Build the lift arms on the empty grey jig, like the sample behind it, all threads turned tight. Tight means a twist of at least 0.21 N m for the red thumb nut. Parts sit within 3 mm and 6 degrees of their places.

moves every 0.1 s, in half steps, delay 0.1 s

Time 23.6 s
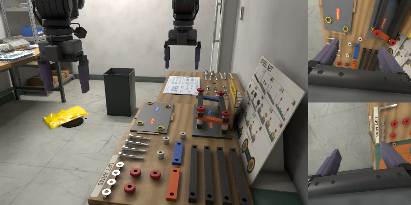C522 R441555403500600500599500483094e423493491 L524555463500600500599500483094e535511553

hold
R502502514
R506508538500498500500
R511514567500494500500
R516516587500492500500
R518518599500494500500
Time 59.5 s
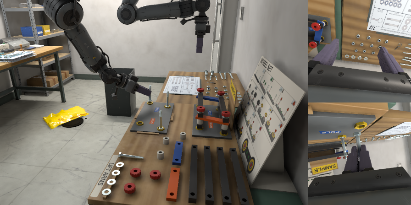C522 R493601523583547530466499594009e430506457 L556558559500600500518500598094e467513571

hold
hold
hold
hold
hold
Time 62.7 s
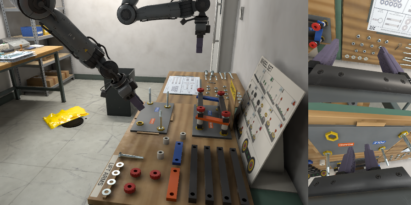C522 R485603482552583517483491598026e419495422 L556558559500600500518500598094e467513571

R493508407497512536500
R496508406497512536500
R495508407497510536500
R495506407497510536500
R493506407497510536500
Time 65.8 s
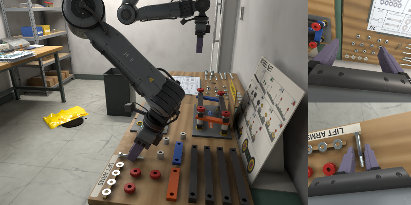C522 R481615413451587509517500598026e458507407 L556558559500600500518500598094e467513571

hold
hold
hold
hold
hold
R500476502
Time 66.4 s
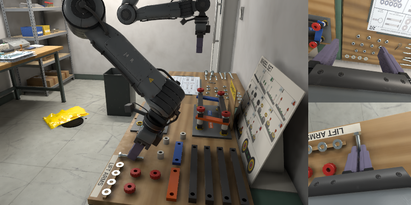C522 R480616413451587509517500598009e458507407 L556558559500600500518500598094e467513571

R502450502500500498500
R501430506500498492500e462470466
R501422516501496484500e451452446
R501436529503492476500e439444446
R501456539504492470500e435442455
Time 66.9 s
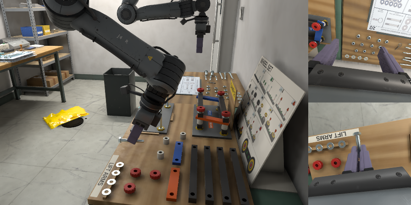C522 R481600416459591507515499599009e450501400 L556558558500600500518500598094e467513571

R502474545506492467500e431442468
R504484544505492464500
R504492544505492464500
R504498544505490464500
R506504542503490462500
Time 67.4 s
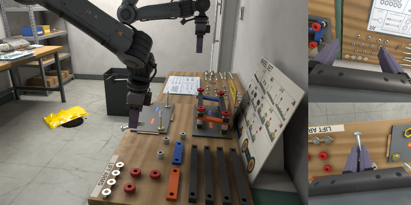C522 R482595428488599509505491599009e432486393 L556558559500600500518500598094e467513571

R507506540503492462500
R505508540503492464500
R505508538503492464500
R503510539503492464500
R503512539501492464500
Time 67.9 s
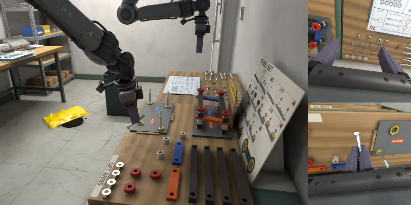C522 R483596439520597513493488599009e422478394 L556558559500600500518500598094e467513571

R503512539501492464500
R502510541503492464500
R502508541503492464500
R502508541503492464500
R502508541502490466500
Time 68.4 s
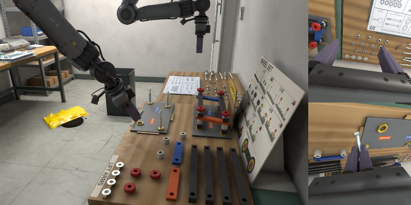C522 R484599451550584519482490598009e415481404 L556558559500600500518500598094e467513571

R502506541502490466500
R502506541502492466500
R500506543502492466500
R502506545504492466500
R502504541504492466500
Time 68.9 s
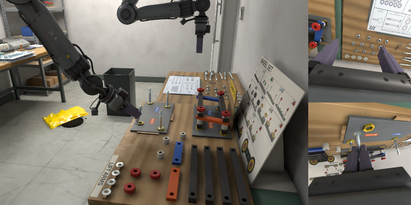C522 R484601462573563525471495596009e414487415 L556558559500600500518500598094e467513571

R499504536504492470500
R498502530503494476500
R501500516501496486500
hold
hold
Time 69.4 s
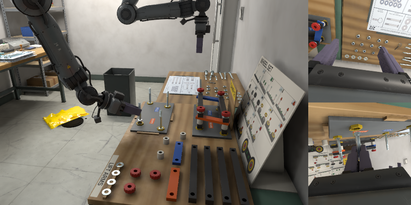C522 R484602470583546531465500594009e417494424 L556558559500600500518500598094e467513571

R498500500
hold
R500506500
R500512498
R500512500
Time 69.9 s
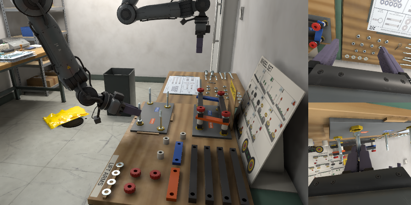C522 R484603470583546531465500594009e417495424 L556558559500600500518500598094e467513571

R500510500
R500510500
R500508500
R500504500
hold
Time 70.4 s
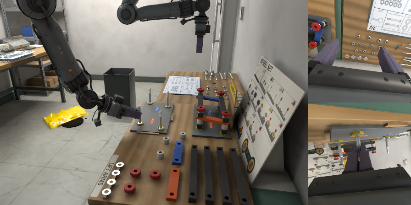C522 R484605470583546531465500594009e419497426 L556558559500600500518500598094e467513571

hold
R500502500500502500517
hold
R500502500500500500500
hold
hold
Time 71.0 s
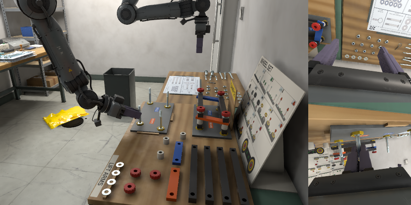C522 R484605470584546531466500594016e419497427 L556558559500600500518500598094e467513571

hold
R493490497
R475472491
R468448488
R474426489502502500500
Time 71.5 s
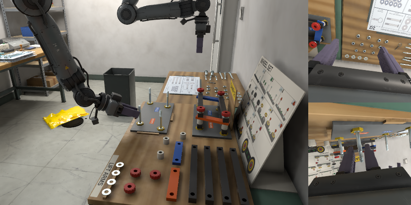C522 R481601469583546531466500594026e417494425 L556558559500600500518500598094e467513571

R495430483505510505500
R517454475508520510500
R532478469512528514508
R535494468513530517500
R535502466515530517500e495498507
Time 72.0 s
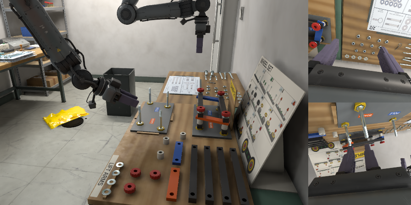C522 R483588462583552521482491598026e408483418 L556558559500600500518500598094e467513571

R533504466515532515500e496502509
R533506466513532515500
R532508469513530517500
R533510468513530517500
R533510468513532517500
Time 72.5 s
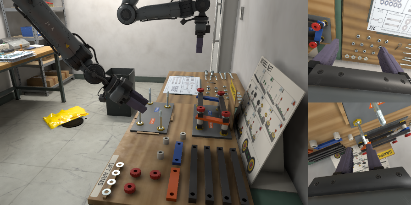C522 R492590453578563505513477596034e407483421 L556558559500600500518500598094e467513571

R530510469513530517500
R532510469513530517500
R533512468513530517500
R530512469513530517500
R530510469513530517500
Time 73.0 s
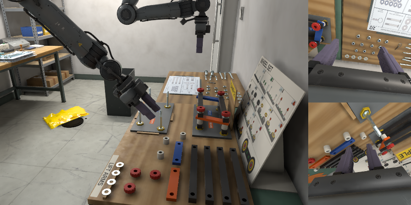C522 R501593444566574492544470584034e408486426 L556558559500600500518500598094e467513571

R528510469513532517500
R530512471515532517500
R530512471515530517500
R530510469513530517500
R530510471513530517500
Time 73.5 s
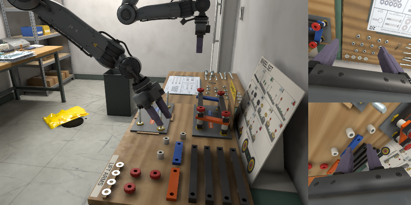C522 R509596436550585486571469563034e412492431 L556558559500600500518500598094e467513571

R530510471513530517500
R530510471513530517500
R530510473513530517500
R530510473513530517500
R528510471513530517500
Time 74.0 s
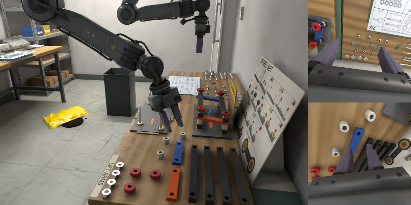C522 R517599428531594485590476536034e421500436 L556558559500600500518500598094e467513571

R530510473515530517500
R530510473515532517500
R530508473513532517500
R530508473513530517500
R530508473513530517500
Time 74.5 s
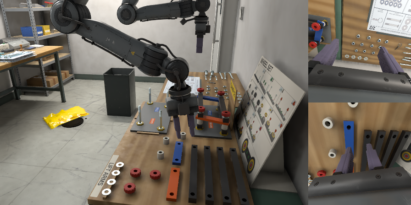C522 R525602421512599492599488505034e436510445 L556558559500600500518500598094e467513571

R529508477512528514500
R524506480510524512500
R515504487508516510500
hold
R500502500500502502500
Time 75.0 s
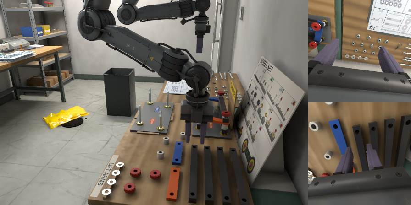C522 R532603416500600500599500483034e454515450 L556558559500600500518500598094e467513571

hold
hold
R497504481
R493510460
R491516439
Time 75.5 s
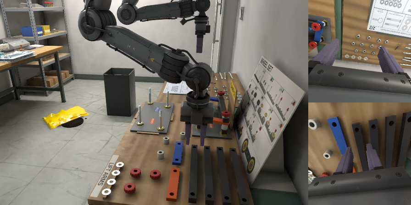C522 R531604413500600500598500483034e455516450 L556558559500600500518500598094e467513571

R489524431e523504474
R488536435e525502466
R490544447e525502466
R495542471
R498534487
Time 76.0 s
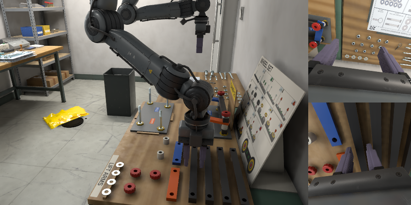C522 R528613397500600500598500482034e462517443 L556558558500600500518500598094e467513571

R498518498
hold
R500500500
R500500500500500500477
hold
R500502500
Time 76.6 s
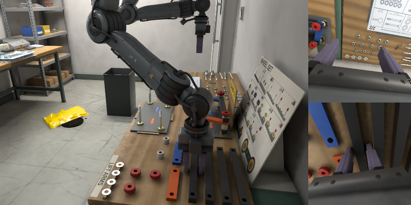C522 R528617396500600500598500483034e464517440 L556558559500600500518500598094e467513571

hold
hold
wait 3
R496480509
R492458523
R480448549
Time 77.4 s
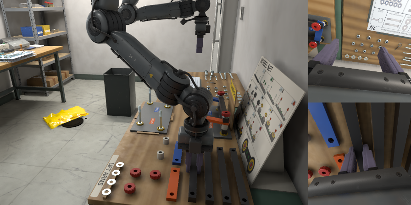C522 R528615397500600500598500483019e462517441 L556558558500600500518500598094e467513571

R472446572
R465452587
R464458591
R464462591
R466464593
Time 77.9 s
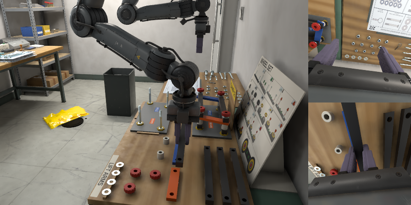C522 R520602416500600500598500483019e445513454 L556558559500600500518500598094e467513571

R464468593e428468494
R464472593e433468475
R464476595e442472461
R463480597
R463484599
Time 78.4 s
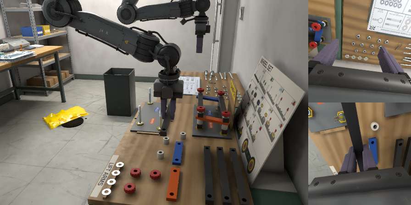C522 R510593442500600499598500482019e427504450 L556558559500600500518500598094e467513571

R463486599
R462492601
R462496601
R461502600
R461504600
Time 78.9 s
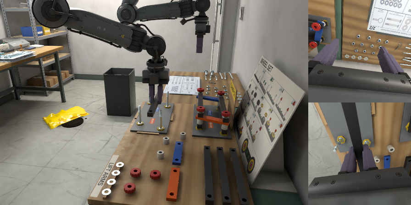C522 R500590469500600499598500482019e427504432 L556558559500600500518500598094e467513571

R461506598
R464506591e541522518
R472504570e528516522
R481502547e516512521
R489500524
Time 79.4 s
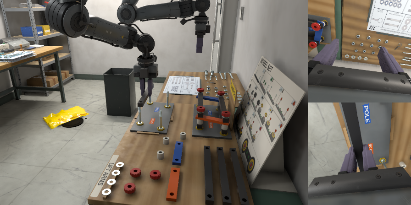C522 R490592494500600499598500483019e438510433 L556558559500600500518500598094e467513571

hold
hold
R500502500
R500506502
R500510502
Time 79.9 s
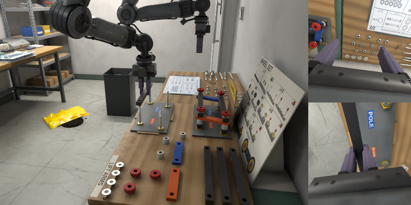C522 R489593497500600500598500483019e439510435 L556558559500600500518500598094e467513571

R500512500
R500516500
R500522500
R500536500
R500550500
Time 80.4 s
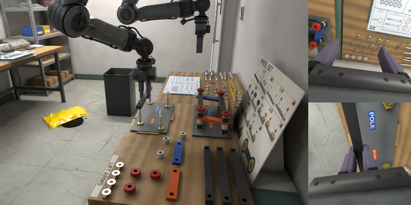C522 R489597497500600500598500483019e437510438 L556558559500600500518500598094e467513571

R500556500
R500556500
R500544500e507502516
R500530500500500500513
R502514498
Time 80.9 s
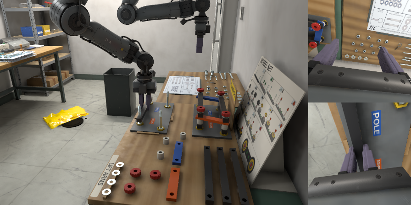C522 R489611497499600500598500483019e436509445 L556558559500600500518500598094e467513571

hold
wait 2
R500500500
hold
hold
R500476500
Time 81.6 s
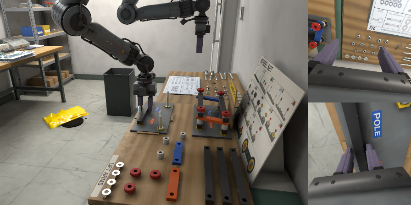C522 R489613497500600500598500483032e436510446 L556558559500600500518500598094e467513571

R503448496
R509426483
R520416469500500500496e505500440
R532424449
R544442429
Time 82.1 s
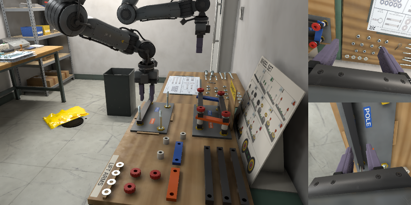C522 R492596492500600500599500483032e436509437 L556558559500600500518500598094e467513571

R552464418
R557482413
R558494411
R558500409
R558506409
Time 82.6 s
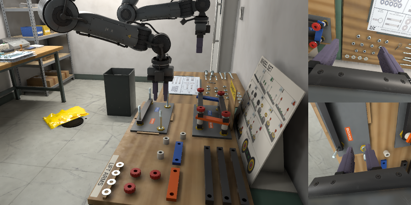C522 R507589469499600500599501483028e431506433 L556558559500600500518500598094e467513571

R558510409
R558512409
R558516409
R556520411
R556522411
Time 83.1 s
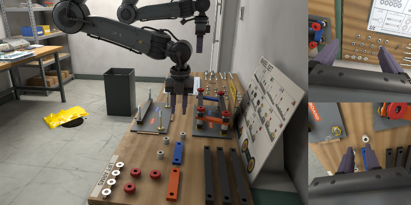C522 R522593445499600500599501483028e436509450 L556558559500600500518500598094e467513571

R555524413
R555528413
R553530416
R549528422e570514475
R540520438e554510474
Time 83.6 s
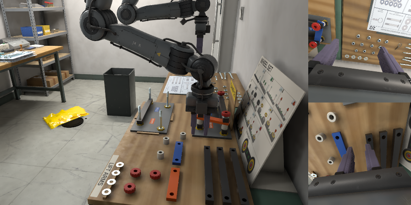C522 R539601419499600500599501483028e459516451 L556558559500600500518500598094e467513571

R527514456e536506480
R512508480e516502489
Re503500496
hold
hold
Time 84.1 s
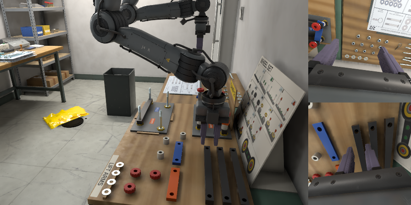C522 R542603413500600500599500483028e465517448 L556558559500600500518500598094e467513571

R497504481
R493512462
R489518441
R486524432
R488536437
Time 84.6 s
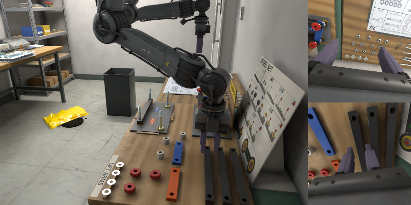C522 R540607402500600500598500483028e468517445 L556558559500600500518500598094e467513571

R491546449
R495544471
R498532489
R498516498
hold
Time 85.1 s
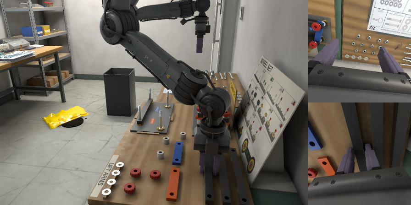C522 R539616395500600500598500483028e474517440 L556558559500600500518500598094e467513571

R500500500
R500500500500500498482
R500502500
hold
hold
hold
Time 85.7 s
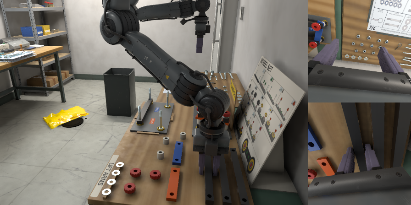C522 R539617395500600500598500483028e474517440 L556558559500600500518500598094e467513571

hold
hold
hold
hold
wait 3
R500476500
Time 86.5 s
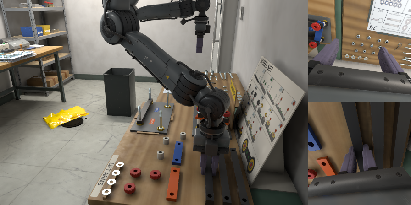C522 R539617395500600500598500483019e474517439 L556558559500600500518500598094e467513571

R499450504
R496426511
R492410523
R486412544
R479428565
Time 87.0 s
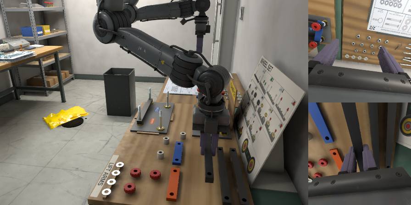C522 R538599398501600500598499483019e467517446 L556558559500600500518500598094e467513571

R474452583
R470472594
R469490598
R469500600
R469504598
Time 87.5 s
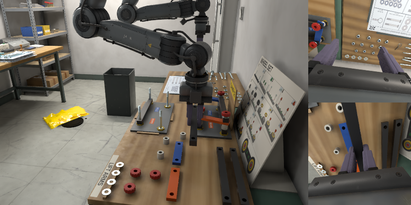C522 R529590425500600500598499483019e446513454 L556558559500600500518500598094e467513571

R469504600e444480475
R469504600e452482462
R469502598
R469504600
R471504600
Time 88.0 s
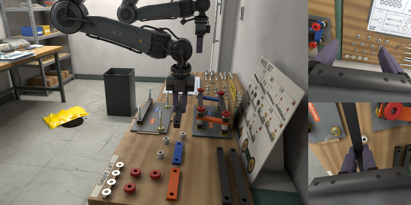C522 R521591450500600500598499483019e435509446 L556558559500600500518500598094e467513571

R469502600
R469502600
R470504596502498500500
R471502588
R476500571
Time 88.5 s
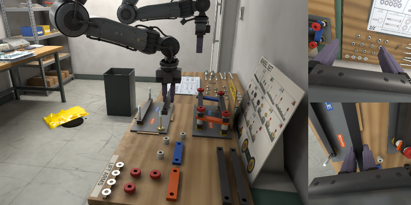C522 R513592477501600500599499483019e438510435 L556558559500600500518500598094e467513571

R485500548
R493500525
Re505502495
hold
hold
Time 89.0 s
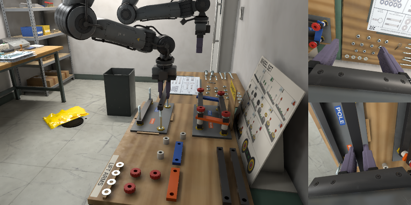C522 R510593486500600500599500483019e443512434 L556558559500600500518500598094e467513571

R500502500
R500506502
R500508500
R502510500
R502516500
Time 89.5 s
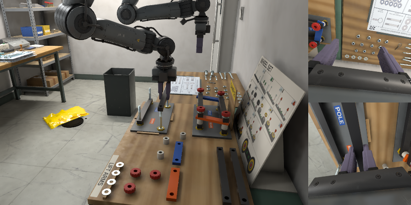C522 R510594486500600501599500483019e443512435 L556558559500600500518500598094e467513571

R500524500
R500536500
R500550498
R500556500
R500556500
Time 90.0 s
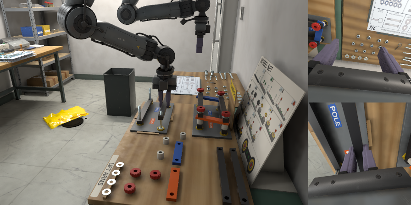C522 R510604486500600500599500483019e442512441 L556558559500600500518500598094e467513571

R500544500
R500530500500500500513
R500514500
hold
hold
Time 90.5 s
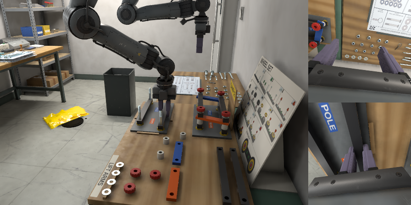C522 R510613486500600500599500483020e444513446 L556558559500600500518500598094e467513571

hold
hold
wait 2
R500478500e495498483
R498452498
R500428492
